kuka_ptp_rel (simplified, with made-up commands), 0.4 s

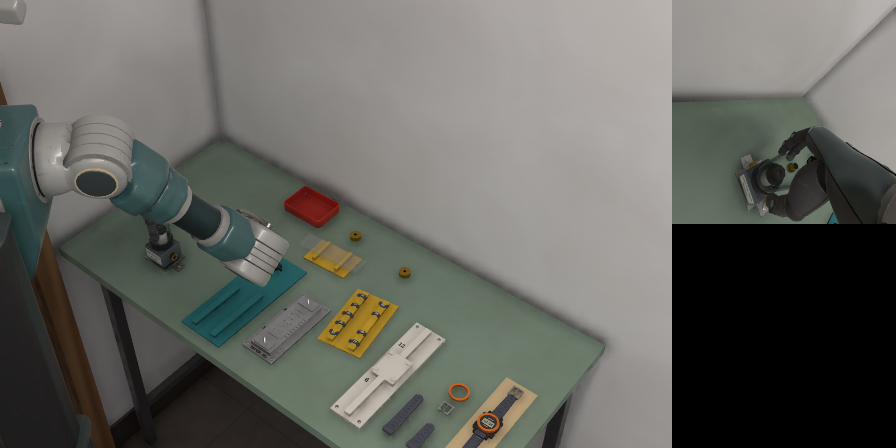R joints 9 40 -44 110 2 -68 62, 451 -153 902, 0 0 -100, 99 -15 0, 54, tips 15 12 124, 24 81 126, 6 81 125, -10 39 65, -22 39 58. Torso joints 895. Base. Camera -1029 -466 2241, 73 -3 -68, -6 -100 -2

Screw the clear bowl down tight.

PTP_REL {A1 16.50, A2 12.34, A3 -17.55, A4 -6.38, A5 35.93, A6 27.20, A7 -43.71}
GRIP(54.5)
SET_torso({t1 0.8})
